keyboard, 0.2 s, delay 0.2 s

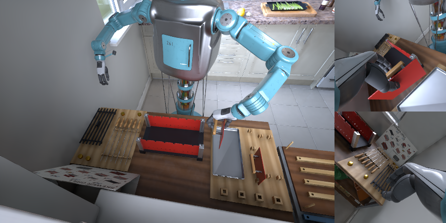R -459 684 872, 0 100 0, -8 0 -100, 26, tips 15 26 124, 22 68 126, 4 67 126. L 197 668 462, 2 100 -1, 95 -2 -30, 39, tips 15 -19 124, 21 -73 125, 3 -74 125. Base. Camera 921, -6 76 64, 100 8 0

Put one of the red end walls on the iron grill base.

L> a48 f1 w11 q1 x15
